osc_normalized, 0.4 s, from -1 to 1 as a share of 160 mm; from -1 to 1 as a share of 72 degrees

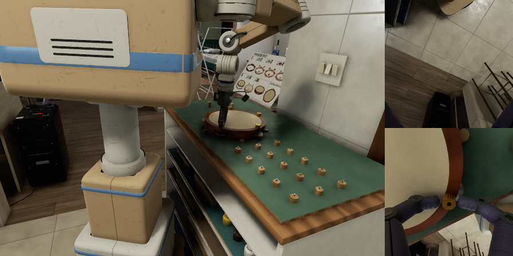R 288 -277 937, 0 0 -100, -99 12 0, 22, tips 0 -20 130, 0 19 131. L 266 321 1004, 0 0 -100, -87 49 0, 126, tips 0 101 126, 0 -101 129. Base. Camera -556 -279 1290, 91 13 -40, 15 -99 3

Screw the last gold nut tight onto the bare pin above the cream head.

[0.001, -0.001, -0.006, -0.001, 0.000, 0.661, 0.64, 0.000, 0.000, 0.000, 0.000, 0.000, 0.000, 0.000, 0.000, 0.000, 0.000, 0.000, 0.000, -1.00, 0.000, 0.000, 0.000, 0.000, 0.000, 0.000, 0.000, 0.000, 0.000]
